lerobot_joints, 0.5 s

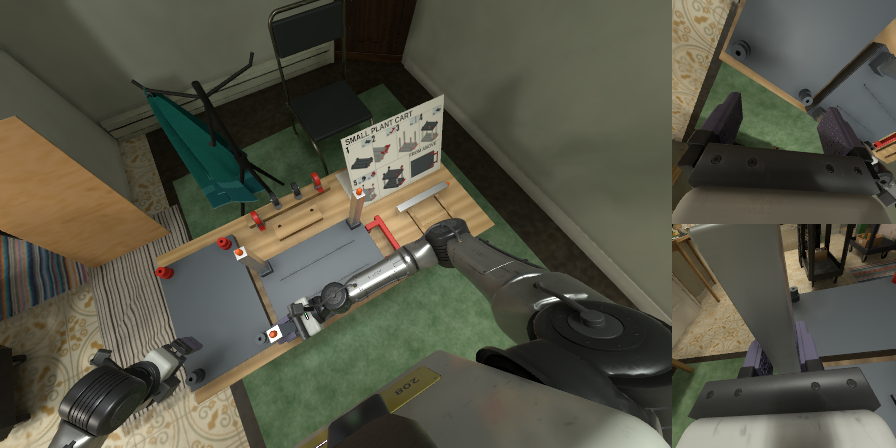R joints 31 25 -94 105 -47 3 -104, 241 122 187, -2 99 -17, 100 2 0, 30. L joints -10 67 -16 139 53 -87 -102, 287 340 265, 8 -2 -100, 47 -88 6, 94. Torso joints 508. Base. Head -29 69. Camera 209 -27 871, 32 -17 -93, -48 -88 0
{"right_j1.pos": 31.0, "right_j2.pos": 24.9, "right_j3.pos": -94.2, "right_j4.pos": 105.1, "right_j5.pos": -47.1, "right_j6.pos": 2.7, "right_j7.pos": -103.6, "right_grip.pos": 31, "left_j1.pos": -10.0, "left_j2.pos": 67.1, "left_j3.pos": -15.8, "left_j4.pos": 139.0, "left_j5.pos": 53.0, "left_j6.pos": -86.9, "left_j7.pos": -102.0, "left_grip.pos": 100, "t1.pos": 507.6, "forward.pos": 0.0, "left.pos": 0.0, "turn_left.pos": 0.0, "pan.pos": -28.5, "tilt.pos": 68.8}

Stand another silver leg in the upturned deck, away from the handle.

{"right_j1.pos": 30.8, "right_j2.pos": 25.0, "right_j3.pos": -93.9, "right_j4.pos": 105.1, "right_j5.pos": -47.4, "right_j6.pos": 3.1, "right_j7.pos": -103.5, "right_grip.pos": 55, "left_j1.pos": -10.0, "left_j2.pos": 67.3, "left_j3.pos": -15.7, "left_j4.pos": 139.2, "left_j5.pos": 53.3, "left_j6.pos": -87.0, "left_j7.pos": -101.8, "left_grip.pos": 100, "t1.pos": 506.3, "forward.pos": 0.0, "left.pos": -0.1, "turn_left.pos": 0.0, "pan.pos": -28.5, "tilt.pos": 68.8}
